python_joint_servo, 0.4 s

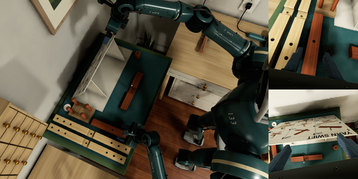R joints 111 11 -87 36 -93 90 23, 678 -160 368, 39 0 -92, 3 -100 1, 110. L joints 38 46 -54 119 20 -76 -123, 513 190 67, 70 -2 -71, -5 -100 -2, 49. Torso joints 468. Base. Camera 375 341 1117, 14 -34 -93, -94 -34 -2
right.servo_j([1.931, 0.193, -1.514, 0.627, -1.629, 1.567, 0.405])
right.gripper.move(0.110)
left.servo_j([0.658, 0.801, -0.940, 2.080, 0.346, -1.319, -2.152])
left.gripper.move(0.049)
torso.move(0.468)
base.move(0.000, 0.000, 0.000)

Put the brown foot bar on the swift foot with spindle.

left.servo_j([0.610, 0.788, -0.973, 2.018, 0.284, -1.236, -2.136])
